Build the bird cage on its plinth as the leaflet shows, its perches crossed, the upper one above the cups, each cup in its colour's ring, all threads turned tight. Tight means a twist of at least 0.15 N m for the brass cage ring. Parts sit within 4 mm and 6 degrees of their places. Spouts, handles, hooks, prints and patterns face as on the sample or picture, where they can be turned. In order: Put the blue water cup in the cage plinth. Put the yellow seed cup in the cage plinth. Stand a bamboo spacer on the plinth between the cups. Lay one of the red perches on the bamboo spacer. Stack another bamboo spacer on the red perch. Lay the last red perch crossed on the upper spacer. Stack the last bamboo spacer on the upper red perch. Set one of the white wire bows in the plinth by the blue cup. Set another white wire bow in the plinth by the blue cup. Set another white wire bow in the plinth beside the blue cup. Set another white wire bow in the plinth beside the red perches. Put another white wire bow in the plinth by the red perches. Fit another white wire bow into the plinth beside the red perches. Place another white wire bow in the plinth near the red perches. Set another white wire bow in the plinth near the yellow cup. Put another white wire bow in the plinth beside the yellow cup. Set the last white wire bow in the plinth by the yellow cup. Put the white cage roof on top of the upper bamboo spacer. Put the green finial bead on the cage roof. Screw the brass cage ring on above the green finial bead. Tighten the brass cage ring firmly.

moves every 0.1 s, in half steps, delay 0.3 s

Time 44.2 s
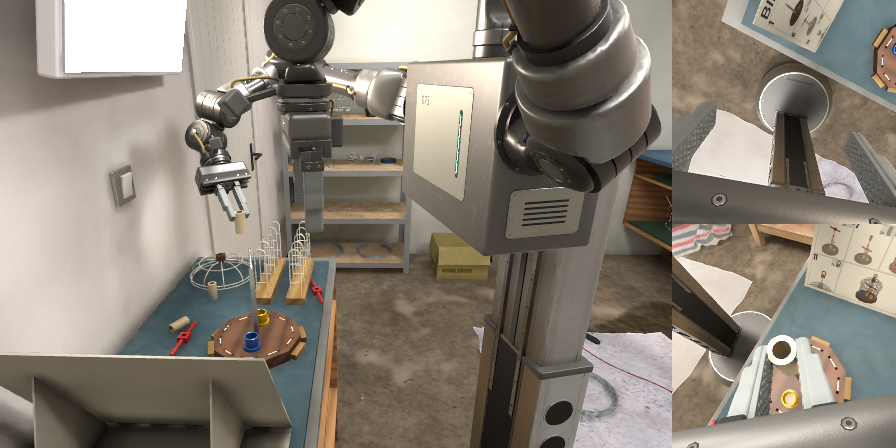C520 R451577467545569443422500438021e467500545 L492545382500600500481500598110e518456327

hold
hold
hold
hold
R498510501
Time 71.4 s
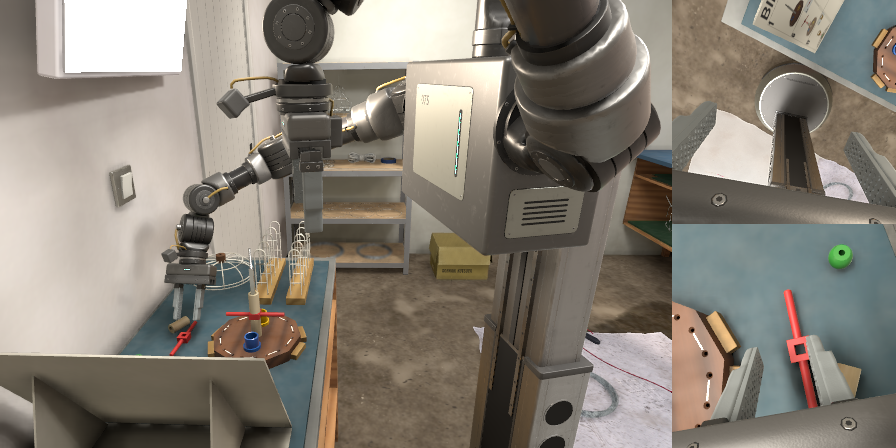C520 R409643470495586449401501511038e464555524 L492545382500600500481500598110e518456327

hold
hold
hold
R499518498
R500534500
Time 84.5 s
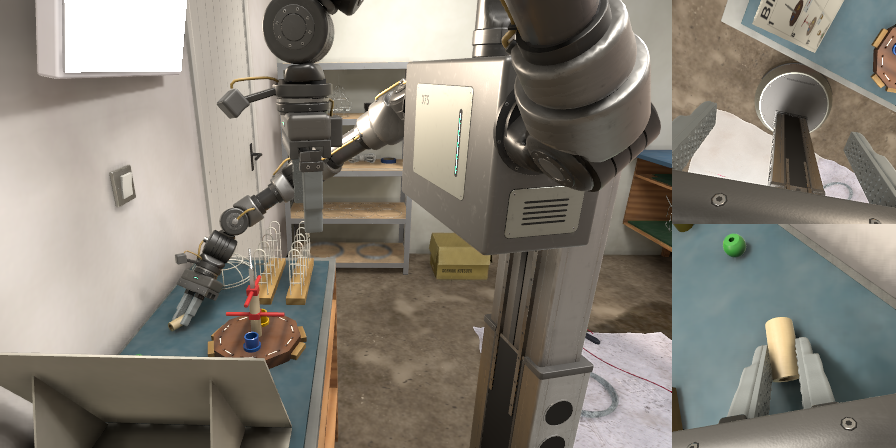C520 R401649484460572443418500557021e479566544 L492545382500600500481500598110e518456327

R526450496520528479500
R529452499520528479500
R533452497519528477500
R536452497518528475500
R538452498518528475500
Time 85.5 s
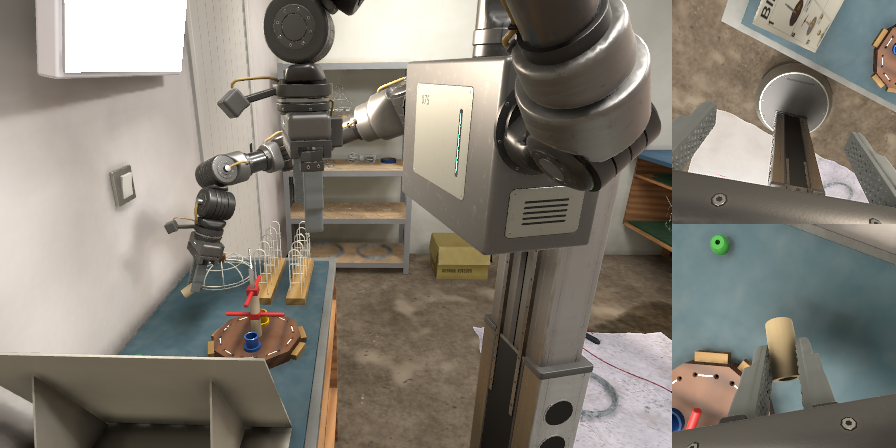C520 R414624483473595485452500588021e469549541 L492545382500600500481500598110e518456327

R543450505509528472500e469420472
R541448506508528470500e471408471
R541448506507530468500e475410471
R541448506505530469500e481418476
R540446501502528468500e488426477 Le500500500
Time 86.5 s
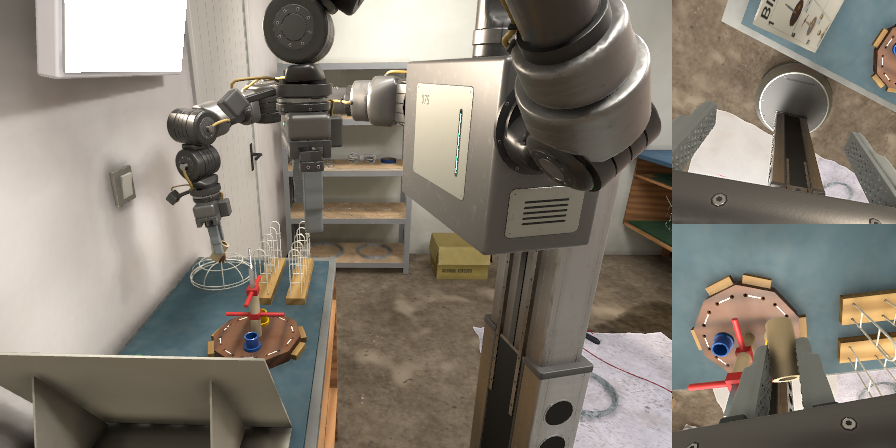C520 R433600485517599500498500600021e458514529 L492545382500600500481500598110e518456327

R537452473494528471500e500470488
R537454468494528471500e501476495
R537460461492528472500e501482495
R537466457491528473500e503490505
R537474452489528474500e503500510
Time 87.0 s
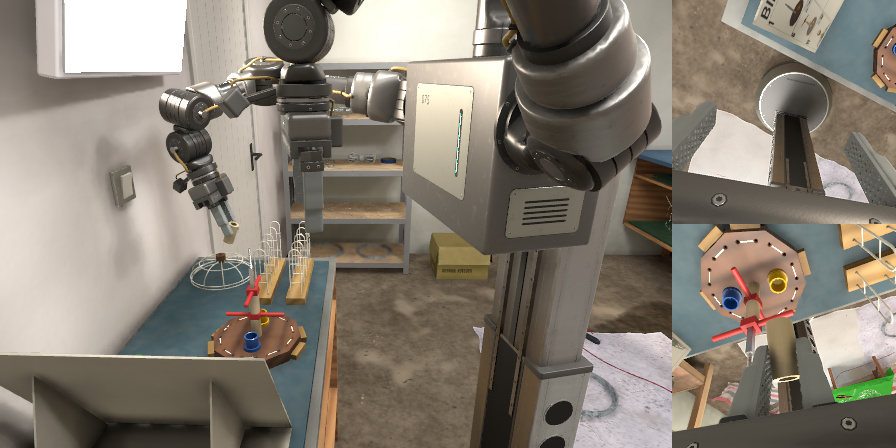C520 R442587480540591491522500597021e458505526 L492545382500600500481500598110e517456327

R536484451487528475500e504512519
R530500456487526475500e502524520
R523512465488524479500e504536523
R514520477491518485500
R509518488494510490500
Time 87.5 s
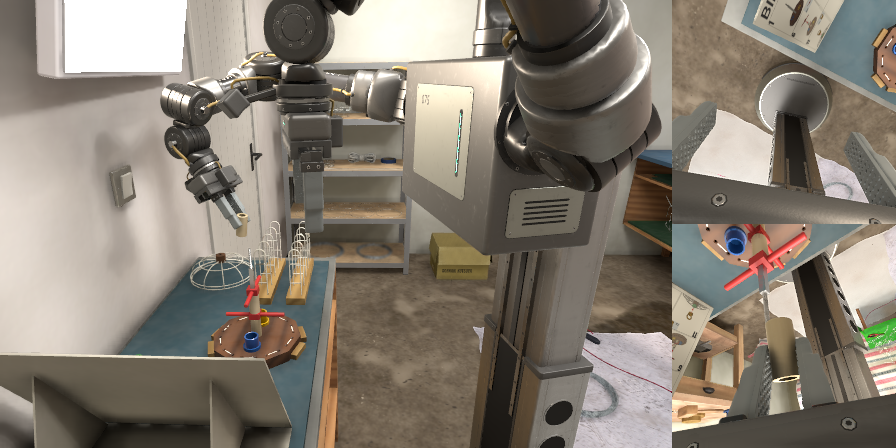C520 R451580469555579473545500589021e459505528 L492545382500600500481500598110e517456327

R502510496498504497500
R501504497
hold
hold
hold
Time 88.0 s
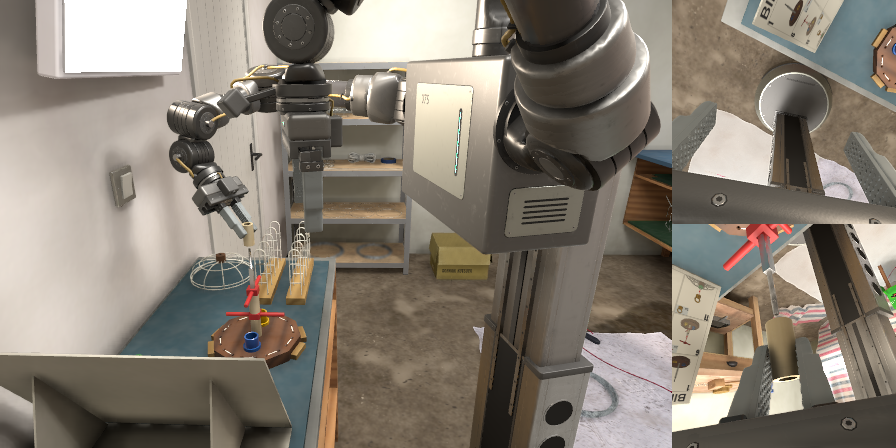C520 R454584465559572463554500584021e459511531 L492545382500600500481500598110e517456327

R500510500
R500522500498500501500
R500538500
R501546502
R501550502
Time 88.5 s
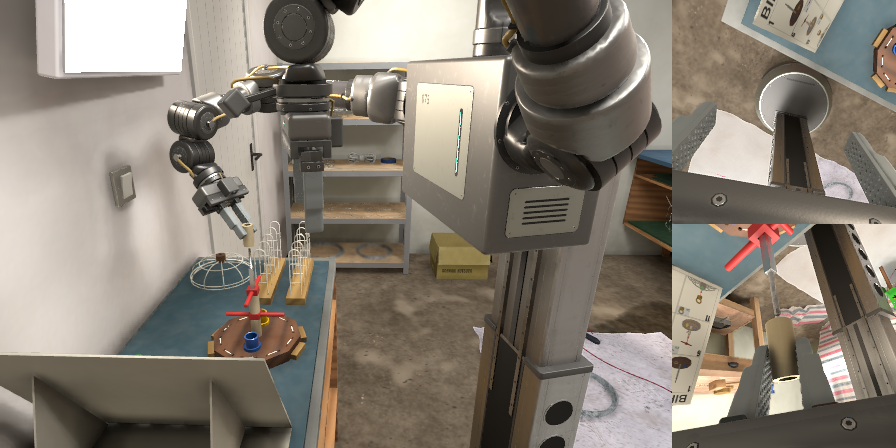C520 R454585465558572463554500584021e459512531 L492545382500600500481500598110e517456327

R500546500
R500542500
R500540500
R500546500
R500554500
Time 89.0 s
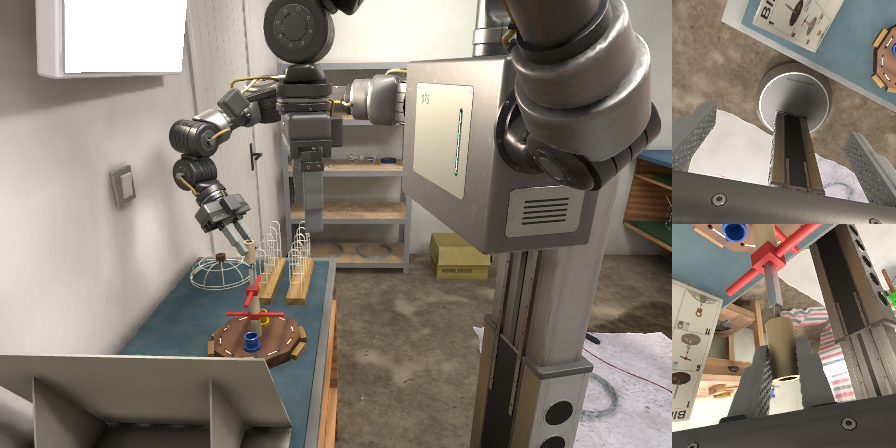C520 R454596465558572462554501584021e458519529 L492545382500600500481500598110e517456327

R500550500
R500538500
R500524500
R500514500
R500506500
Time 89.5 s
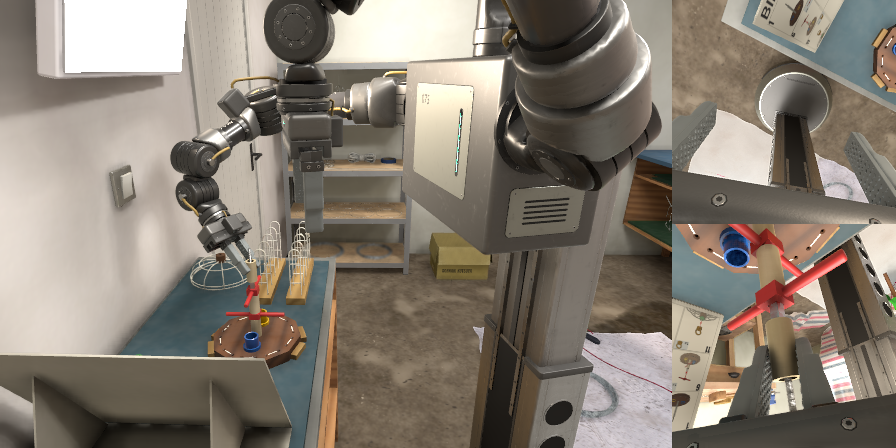C520 R454607465558572462554500584021e458526527 L492545382500600500481500598110e517456327

hold
hold
R500500500500500500516
hold
hold
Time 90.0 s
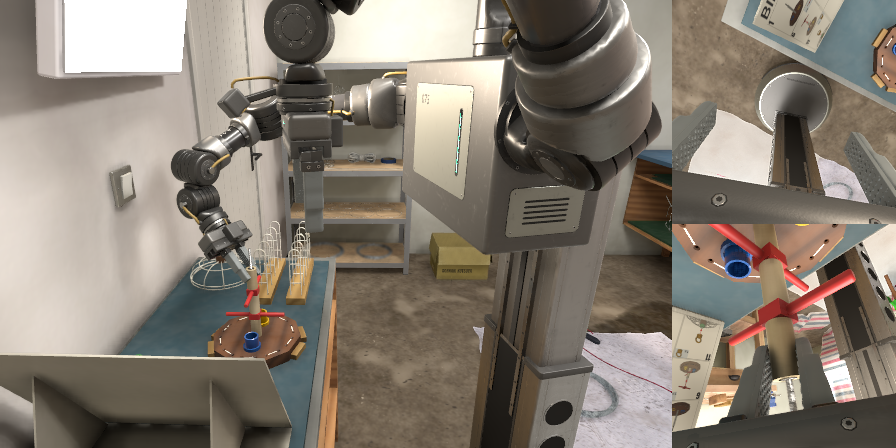C520 R454610465558572462554501584021e458527526 L492545382500600500481500598110e517456327

hold
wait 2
R495484508501498502495
R490466515503496505500
R488448531506492510500
R495444545510488517500
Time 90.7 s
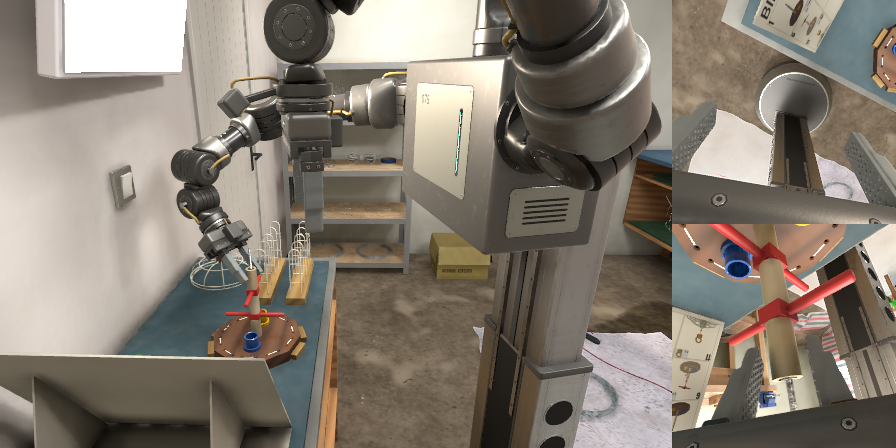C520 R454609466558572463554500584037e458526526 L492545382500600500481500598110e517456327

R508448563513482522500e516432542
R520458576514480527500e526434559
R532472584515478528500
R537482585513478529500
R541496585512478528500
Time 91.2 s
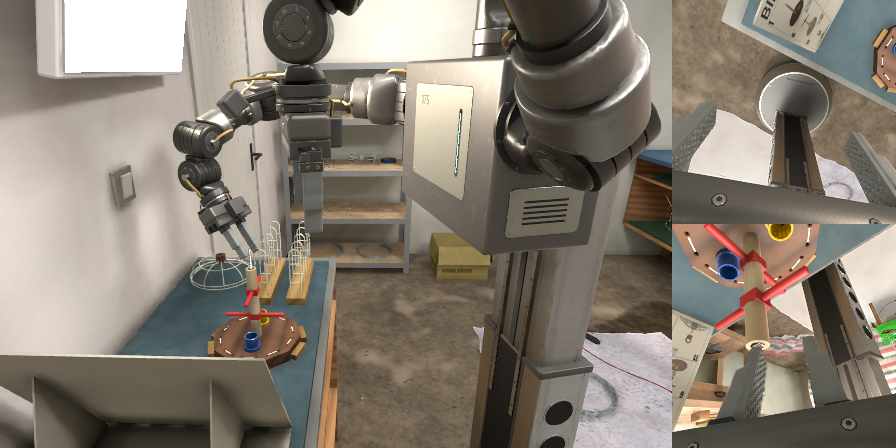C520 R453598478550583475544501590032e461512535 L492545382500600500481500598110e518456327

R543506584510478529500
R546516580510478529500
R545524578509478530500
R543536575509478530500
R538546568507478531500e544518553
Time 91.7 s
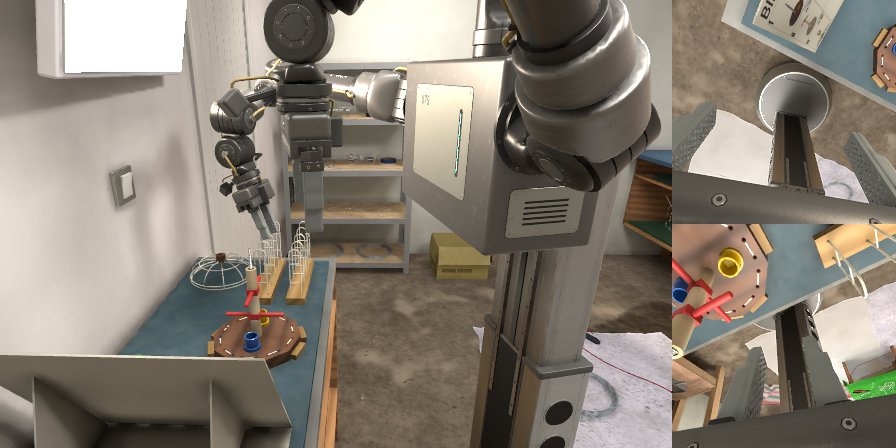C520 R463597498530595491526501596032e471506553 L492545382500600500481500598110e518456327

R530558554506480529500
R522564540505482527500
R513564525502486520500
R505556513501492513500
R500540504
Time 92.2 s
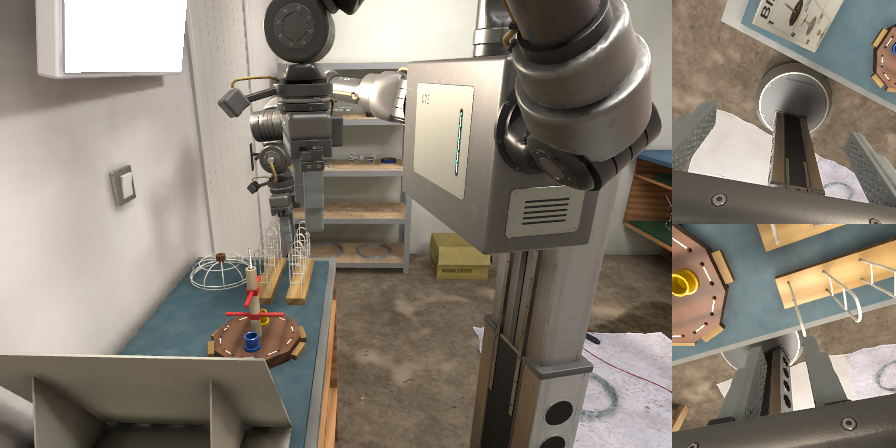C520 R472609513506600499509500600032e481512566 L492545382500600500481500598110e517456327

R500524500
hold
R500502500500498500500
R500500500
hold
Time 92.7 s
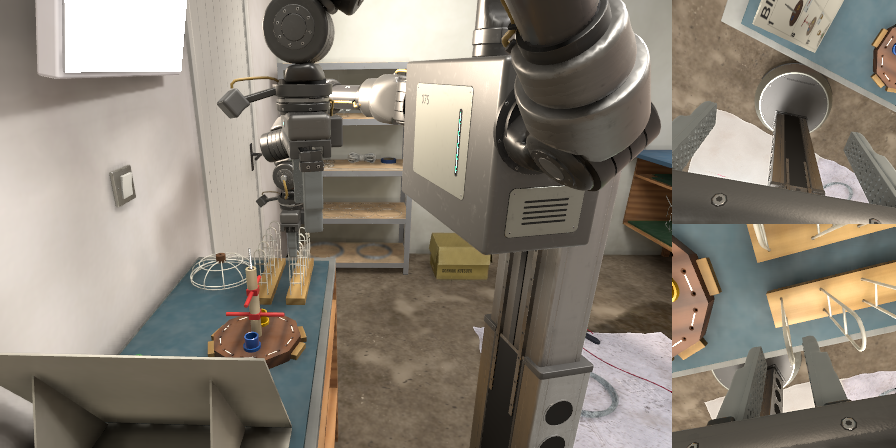C520 R472618515500600500505500600032e481518567 L492545382500600500481500598110e517456327

hold
R500500500500500500468
hold
hold
hold
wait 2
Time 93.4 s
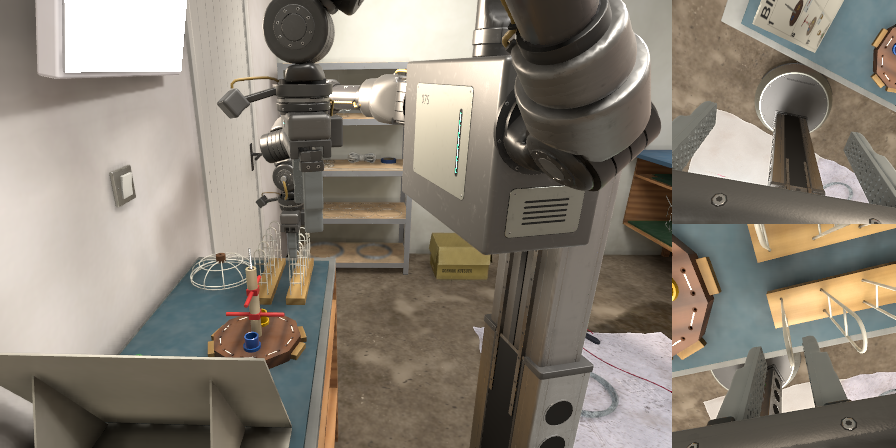C520 R472618515500600500504500600022e481518567 L492545382500600500481500598110e517456327

hold
hold
R500476500
R501452497
R500424488
R502414476e493442488
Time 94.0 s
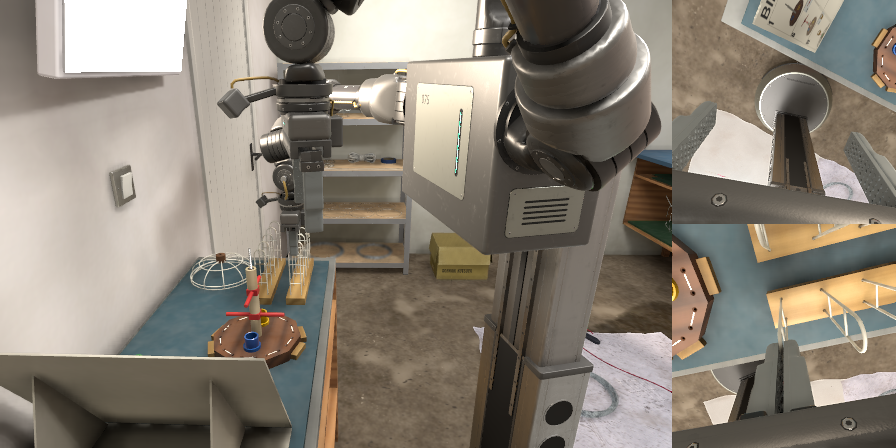C520 R472617515500600500504500600003e482517567 L492545382500600500481500598110e517456327

R501420451
R500438423
R500460400
R500474388
R501482381e429470377
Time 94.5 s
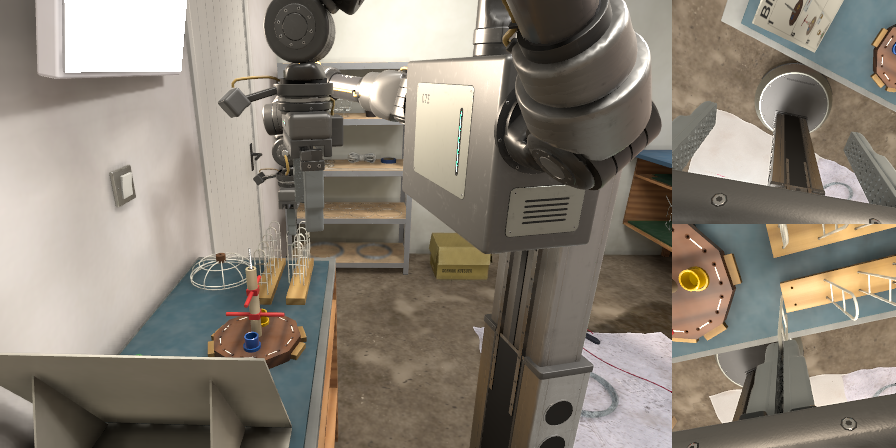C520 R473599506500600500504500600003e477505561 L492545382500600500481500598110e517456327

R501482381e439470375
R497478383e452470377
R493472383e464472382
R486468387e475472389
R480468389e484474395
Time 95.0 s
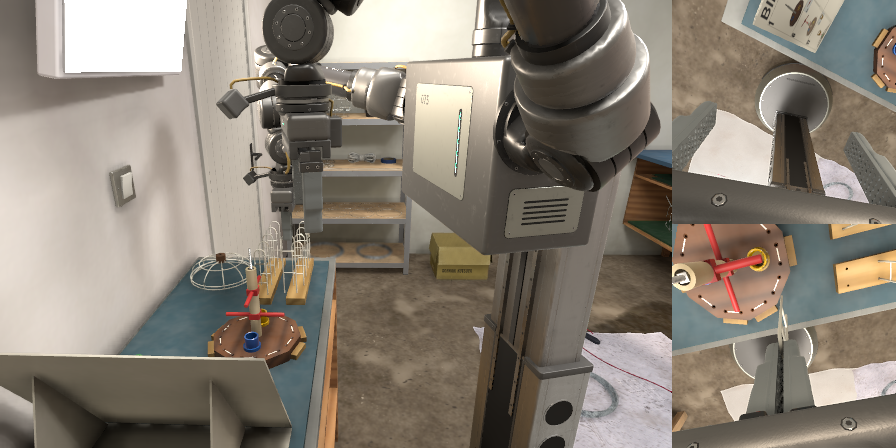C520 R472593478500600500504500600003e461498531 L492545382500600500481500598110e517456327

R468470393e490478406
R456476400e494486413
R443496420e494504431
R434524444e492522451
R438560474e488546472
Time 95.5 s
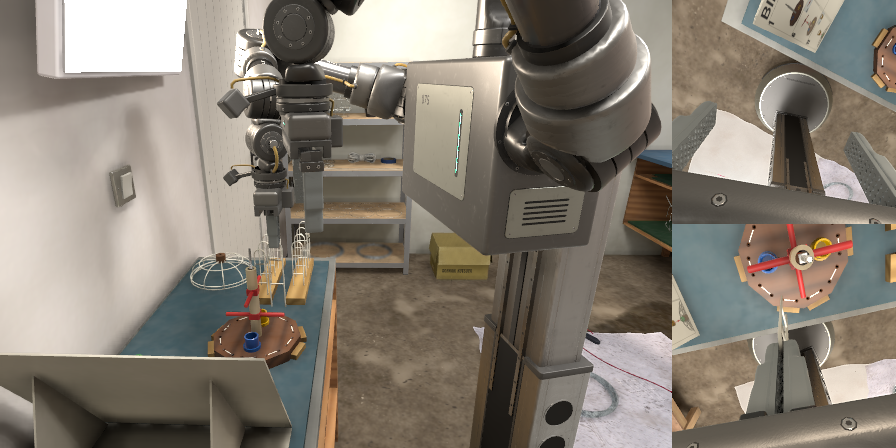C520 R466586451500600501504499600003e458492506 L492545382500600500481500598110e518456327

R446584495e486562485
R466594506e486570492
R480588510e489562497
R494564506
R499538505
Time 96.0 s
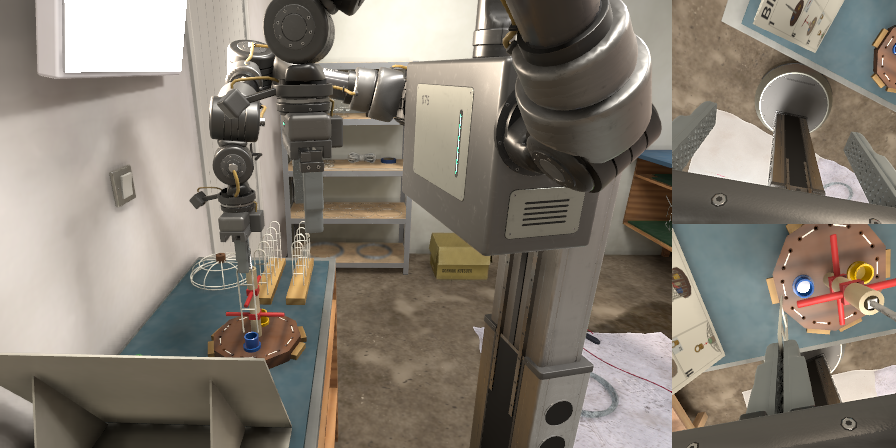C520 R453600444501600500504500600003e455503498 L492545382500600500481500598110e518456327

R501516502
hold
hold
hold
R501508502
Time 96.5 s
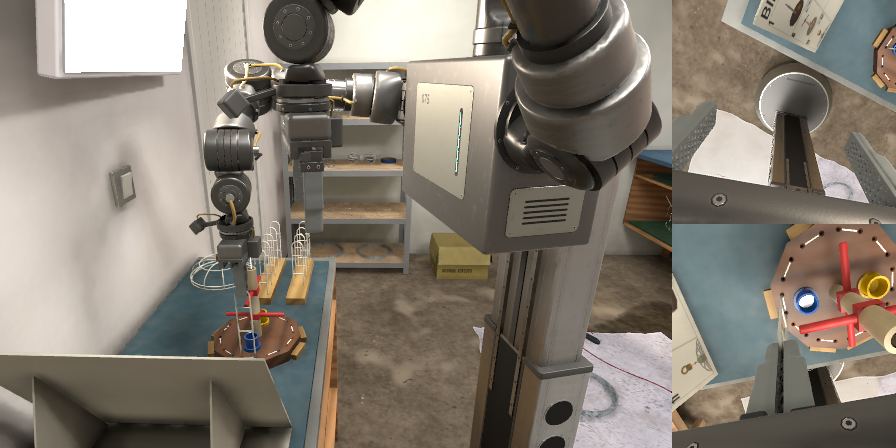C520 R452609444500600500504500600003e454509497 L492545382500600500481500598110e517456327

R503516501500498500500
R502524499
R500526500500496500500
R500524500498496501500
R500520500498496501500
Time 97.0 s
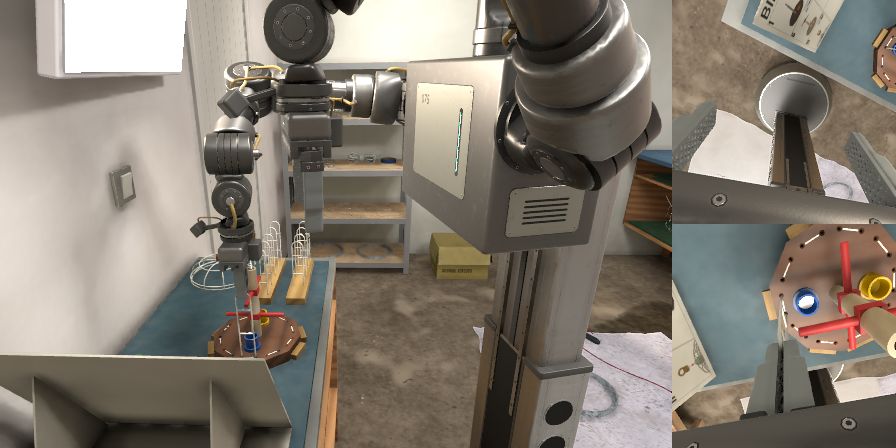C520 R453612445500600500503500600003e454511497 L492545382500600500481500598110e517456327

R500514500500496500500
R500508500
R502504499
hold
R500504500500498500500
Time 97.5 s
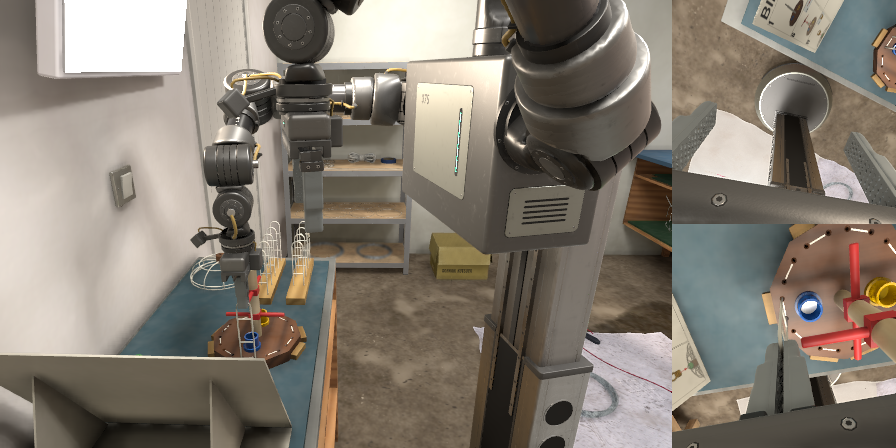C520 R452616445500600500500500600003e454515497 L492545382500600500481500598110e517456327

hold
hold
R500500500500500500500
hold
hold
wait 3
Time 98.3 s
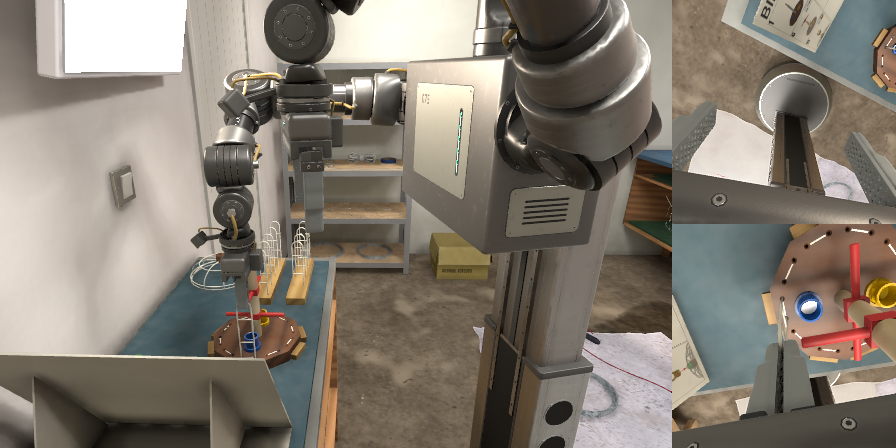C520 R452616445500600500500500600003e454515497 L492545382500600500481500598110e517456327

hold
hold
R500500500500500500529
hold
hold
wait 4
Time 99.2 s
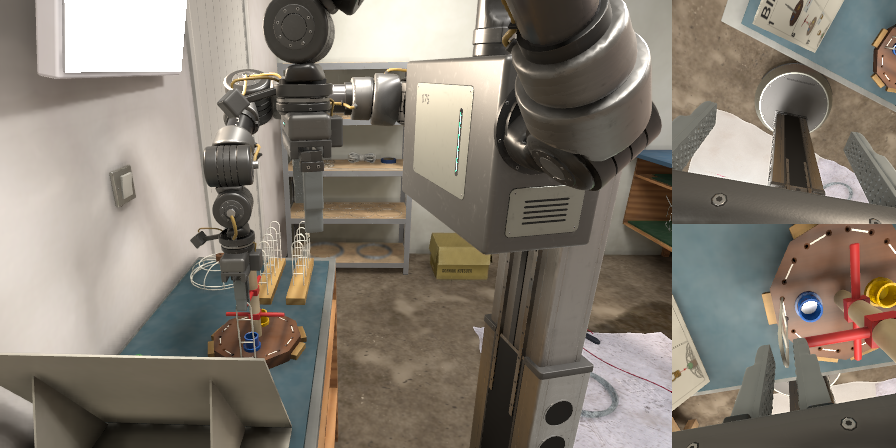C520 R452616444500600500500500600031e454515497 L492545382500600500481500598110e517456327

hold
R498482504
R492462510
R479444527
R470440548
R464446575
R466460595500502500500
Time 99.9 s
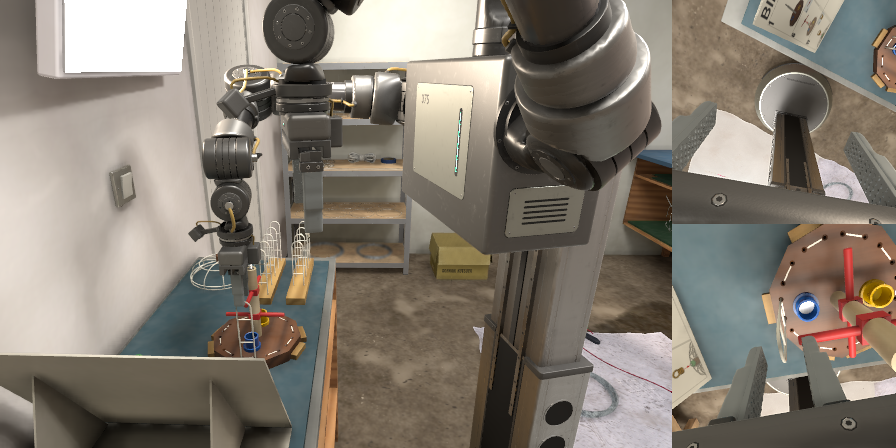C520 R451610446500600500500500600032e454510500 L492545382500600500481500598110e517456327

R476476608
R487486615500502500500e524480598
R502496616
R510500613500502500500
R515506615
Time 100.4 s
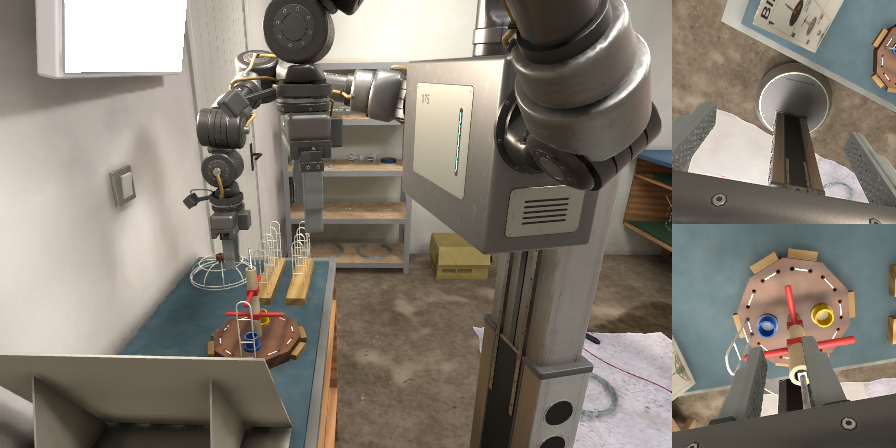C520 R444601469500600500501500600032e457503521 L492545382500600500481500598110e517456327

R516512616502502499500
R517520614502502499500
R515526610
R512538602500502500500e550540584
R509550585500502500500
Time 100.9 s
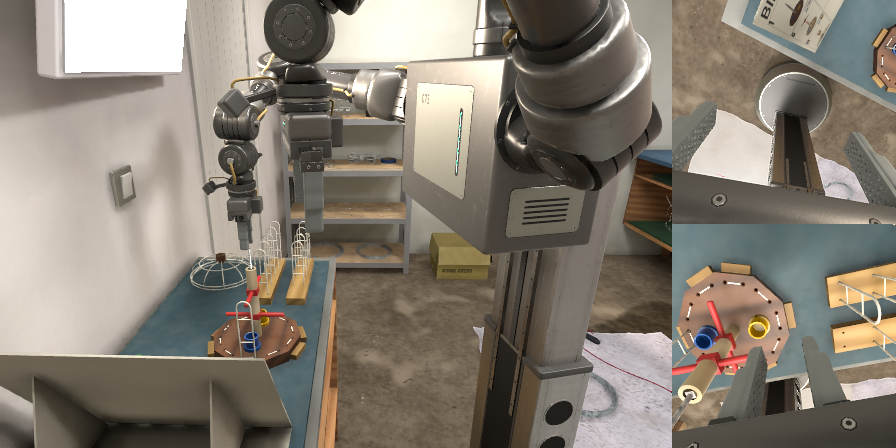C520 R446603497500600500503500600032e467504546 L492545382500600500481500598110e517456327

R507558559
R503556533
R500540512
R498524501
R499510498
